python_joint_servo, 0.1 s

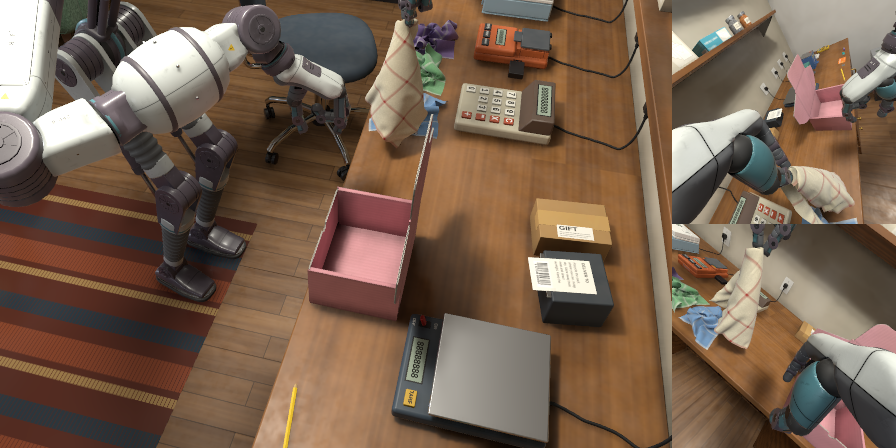R joints 70 60 -58 135 43 -74 48, 569 -157 944, 0 -1 -100, 93 36 0, 31, tips 21 22 153, 22 93 155, 9 55 93. L joints 72 34 -34 119 58 -94 15, 657 81 1086, 0 0 -100, -75 66 0, 0, tips 21 -47 153, 25 -66 155, 9 -56 79. Torso joints 476. Base. Camera 1005 -1024 1743, -28 60 -75, 91 42 0
right.servo_j([1.224, 1.040, -1.020, 2.349, 0.751, -1.285, 0.836])
right.gripper.move(0.031)
right.move_thumb(0.021, 0.022, 0.153)
right.move_index(0.022, 0.093, 0.155)
right.move_middle(0.009, 0.055, 0.093)
left.servo_j([1.264, 0.590, -0.585, 2.085, 1.017, -1.648, 0.263])
left.gripper.move(0.000)
left.move_thumb(0.021, -0.047, 0.153)
left.move_index(0.025, -0.066, 0.155)
left.move_middle(0.009, -0.056, 0.079)
torso.move(0.476)
base.move(0.000, 0.000, 0.000)

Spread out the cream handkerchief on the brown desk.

right.servo_j([1.195, 1.080, -1.019, 2.349, 0.752, -1.232, 0.811])
right.move_index(0.022, 0.094, 0.155)
left.servo_j([1.247, 0.594, -0.586, 2.147, 0.984, -1.680, 0.359])
left.move_thumb(0.022, -0.060, 0.149)
left.move_index(0.027, -0.052, 0.151)
